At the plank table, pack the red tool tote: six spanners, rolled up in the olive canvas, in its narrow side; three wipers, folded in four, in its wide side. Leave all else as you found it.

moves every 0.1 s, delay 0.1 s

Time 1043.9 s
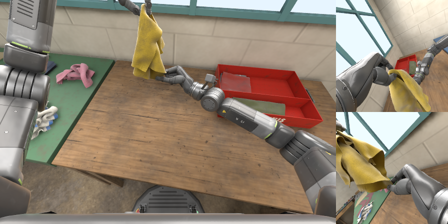C555 R492591357400507501499479598000t515540625i516553626m506544568r490540560l479539555e600598283 L486536356552585492415550482000t516461623i517447624m507455563r490457556l478459551e413561309 E500552

Rm500500497r500501497l500501498
R500498499m500500497l500501498
R502496499500500499500 L498500498
R505493499501501497500m500501498r499501499l500501499 L496501498
R510489499501502493500 L493503499500499500500
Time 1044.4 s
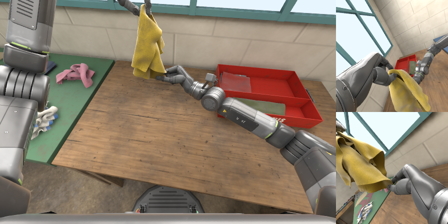C555 R493590357400509501499479598000t515540625i516553626m506544564r491541557l479540552e600598283 L486537355552585492415550482000t516461623i517447624m507455563r490457556l478459551e413561309 E500552

R514485499501502490500r499502499l500501499 L491504499500498501500
R518481500502503488500 L488506499499497501500
R521478501502503486500 L487507498499497501500
R522478501502504486500 L486508499499497501500
R522476501503504485500 L486507499499497501500
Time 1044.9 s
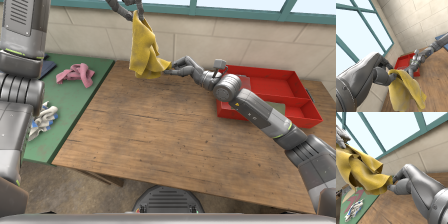C555 R502583358404528506499477597000t515540625i516553626m506545563r490542556l478542551e603599280 L480540356551586493415549478000t516461623i517447624m507455563r490457556l478459551e409563307 E500552

R520478501502504485500r500501500 L486508499498497501500
R517477501502503485500 L488509499498497501500
R513477501502504485500 L490511500498497501500
R508477502503504485500 L493510500499497501500
R505476503503505485500 L496512500498497501500e492505494
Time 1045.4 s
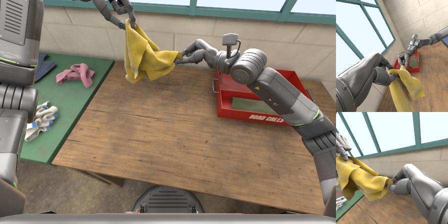C555 R511573359416552514500473596000t515540625i516553626m506545563r490543556l478542551e609587284 L474546356550586493416546472000t516461623i517447624m507455563r490457556l478459551e404567304 E500552

R502476503503505485500 L497513501498497501500
R501476503503505485500 L498513501498497501500
R501476503503504485500 L498513501498496501500
R501476503503505485500 L498513501498496501500
R501477503503505485500 L498513501498497501500
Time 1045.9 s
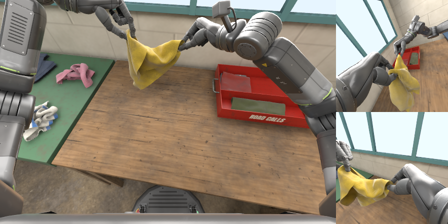C555 R513561362435572524500468595000t515540625i516553626m506545563r490543556l478542551e606575293 L473553357549587493417544465000t516461623i517447624m507455563r490457556l478459551e401570301 E500552

R500477502504505485500 L499513501499497501500
R500477503504505485500 L499514501498497501500
R499477502503505485500 L500513501498496501500
R499478502503506485500 L501513502498496501500
R497479502504506485500 L503513503498496501500
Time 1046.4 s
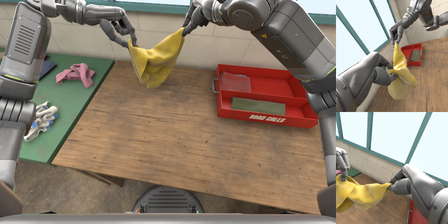C555 R514550364459585533499463593000t515540625i516553626m506545563r490543556l478542551e600561301 L472560358548588493419541458000t516461623i517447624m507455563r490457556l478459551e399573299 E500552

R495480502504506486500 L506513503497496501500
R494481501503506486500 L508513504497495501500
R494481501503507486500 L509513504497495501500
R493481500504507486500 L509513504497495501500
R493481500504506486500 L509513504498495500500
